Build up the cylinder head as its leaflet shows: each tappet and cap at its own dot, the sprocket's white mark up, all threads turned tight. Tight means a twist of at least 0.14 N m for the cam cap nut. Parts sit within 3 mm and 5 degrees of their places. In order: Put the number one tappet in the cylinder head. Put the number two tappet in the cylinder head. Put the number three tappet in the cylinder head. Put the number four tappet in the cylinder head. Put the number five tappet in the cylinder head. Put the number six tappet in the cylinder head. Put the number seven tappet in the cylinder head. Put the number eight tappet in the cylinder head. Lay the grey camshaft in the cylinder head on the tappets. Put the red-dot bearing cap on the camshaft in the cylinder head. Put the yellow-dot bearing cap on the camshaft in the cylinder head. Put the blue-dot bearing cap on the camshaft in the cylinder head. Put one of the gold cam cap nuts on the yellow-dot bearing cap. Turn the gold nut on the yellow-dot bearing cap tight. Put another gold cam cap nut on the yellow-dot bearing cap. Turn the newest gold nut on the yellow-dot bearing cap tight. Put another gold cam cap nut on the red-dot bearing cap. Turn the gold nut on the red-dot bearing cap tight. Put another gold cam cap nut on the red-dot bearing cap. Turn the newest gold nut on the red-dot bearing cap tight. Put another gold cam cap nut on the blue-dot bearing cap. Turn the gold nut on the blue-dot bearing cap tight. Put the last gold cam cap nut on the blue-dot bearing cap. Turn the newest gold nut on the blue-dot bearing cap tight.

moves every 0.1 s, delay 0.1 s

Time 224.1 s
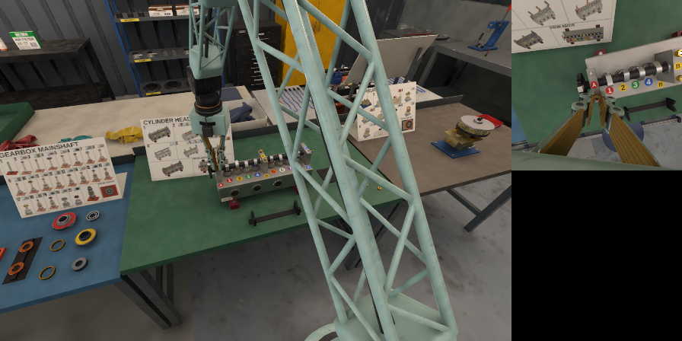C543 R460652421500600500599500489012e497480350 E484543

R500501500500540500500
R500501500500541500500
R500501500500541500500
R500501500500541500500
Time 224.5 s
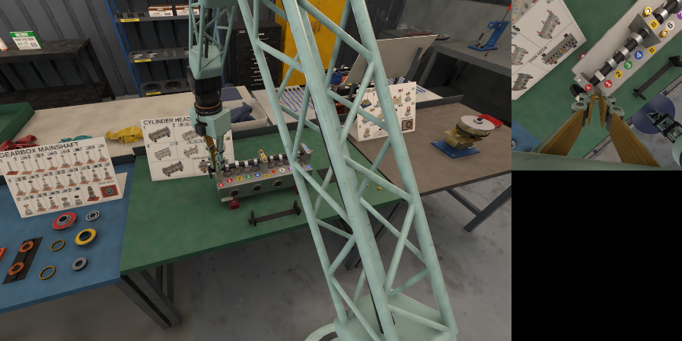C543 R460653421500600500571500430012e497480350 E484543

R500501500500541500500
R499501500500541500500
R499501500500541500500
R500501500500541500500
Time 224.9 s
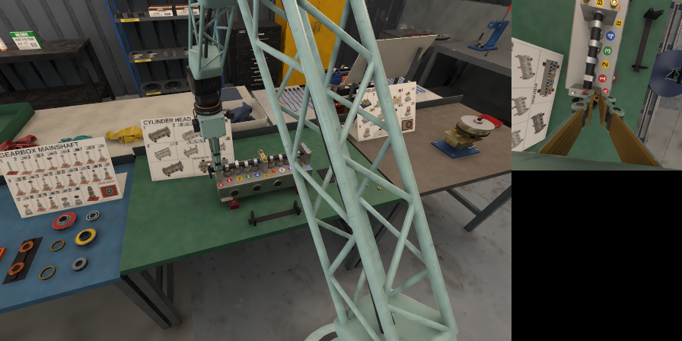C543 R460653421500600500524500403012e497480350 E484543

R500501500500541501500
R500501500500541501500
R500501500500541500500
R499501500500541500500
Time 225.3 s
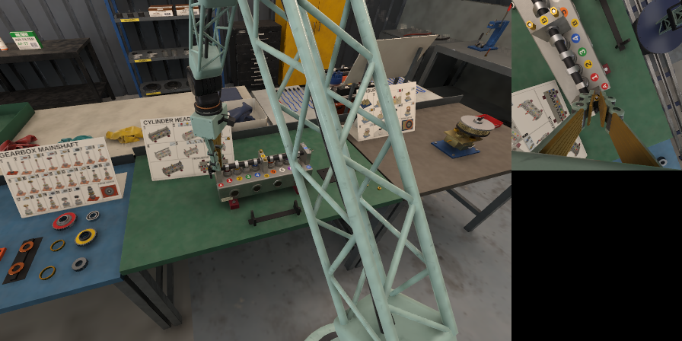C543 R460653421500600500456500410012e497480350 E484543

R499501500500541500500
R500501501500542500500
R500501501500541501500
R500501501500541501500
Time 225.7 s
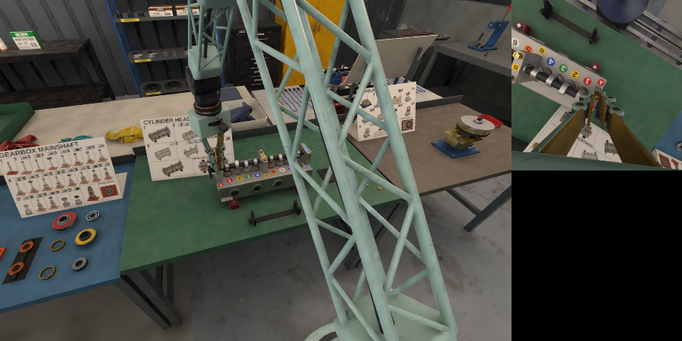C543 R460653421500600500416501446012e497481350 E484543

R499501500500541500500
R499501500500541500500
R500501500500541500500
R500501501500541500500
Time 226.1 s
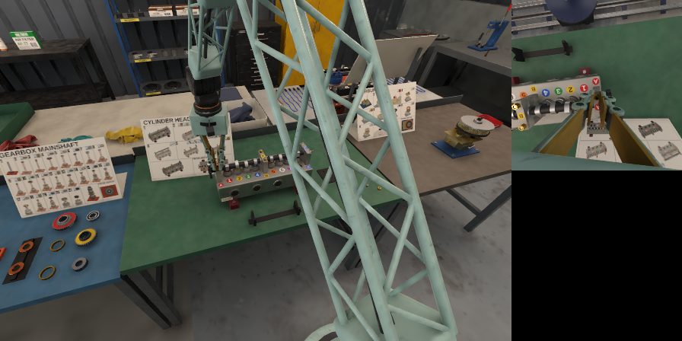C543 R460653421500600500401500513012e497481350 E484543

R500501501500541500500
R500501500500541501500
R500501500500541501500
R500501500500541500500
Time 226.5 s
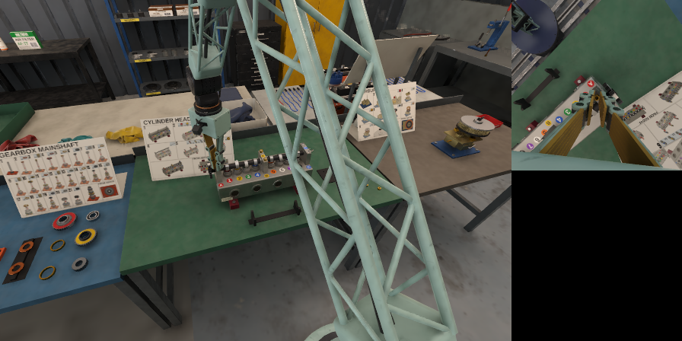C543 R460653421500600500427500569012e497481351 E484543

R500501500500541500500
R500501500500541500500
R500501500500541500500
R500501500500541500500
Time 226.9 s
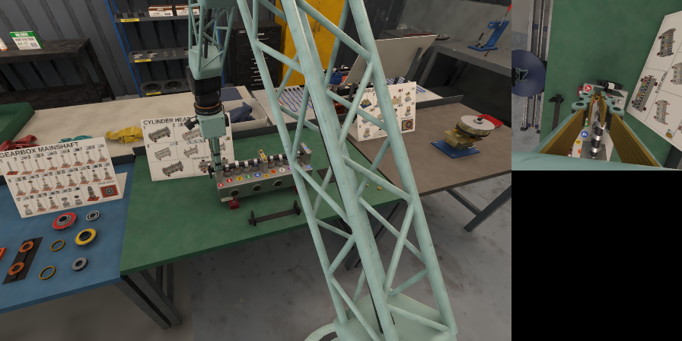C543 R460653421500600500481500598012e497481351 E484543

R500501500500541500500
R500501500500541500500
R500501500500541500500
R500501500500534500500
